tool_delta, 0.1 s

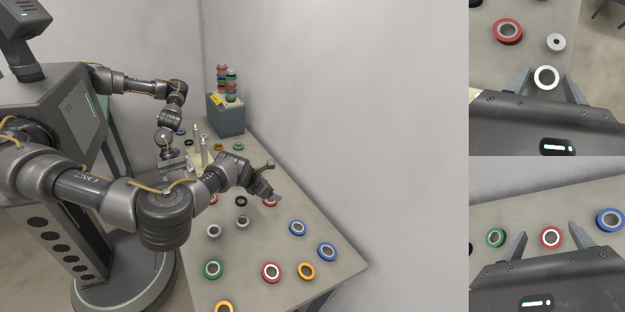R 145 600 561, 63 71 32, 46 0 -89, 82. L -210 641 601, 32 71 -63, -89 0 -46, 65. Base. Camera 667, 1 62 78, 100 -1 0

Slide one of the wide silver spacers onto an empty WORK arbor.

R500500500 L497500503500500500500 B500500500
